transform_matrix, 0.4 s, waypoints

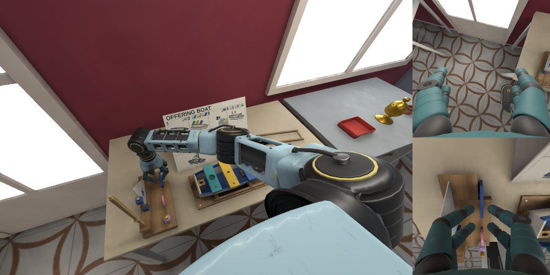R 508 -68 117, -7 0 -100, -30 -95 2, 21, tips 19 -19 131, 19 19 131, -19 19 131, -19 -19 131. L 401 450 496, 44 13 -89, 3 -99 -13, 112, tips 19 66 131, 19 -66 131, -19 -66 131, -19 66 131. Base. Camera 116 -42 757, 52 -38 -76, -59 -81 0
right matrix: 0.952 -0.298 -0.065 0.508 -0.299 -0.954 0.004 -0.068 -0.064 0.015 -0.998 0.117; gripper: 0.021; thumb: 0.019 -0.019 0.131; index: 0.019 0.019 0.131; middle: -0.019 0.019 0.131; ring: -0.019 -0.019 0.131
left matrix: 0.897 0.031 0.441 0.401 -0.032 -0.991 0.134 0.450 0.441 -0.134 -0.887 0.496; gripper: 0.112; thumb: 0.019 0.066 0.131; index: 0.019 -0.066 0.131; middle: -0.019 -0.066 0.131; ring: -0.019 0.066 0.131
base: 0.000 0.000 0.000

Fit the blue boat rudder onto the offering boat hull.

right matrix: 0.953 -0.298 -0.059 0.507 -0.298 -0.955 0.016 -0.073 -0.061 0.002 -0.998 0.069; gripper: 0.022; middle: -0.019 0.019 0.132
left matrix: 0.897 0.031 0.441 0.401 -0.032 -0.990 0.134 0.450 0.441 -0.134 -0.887 0.496
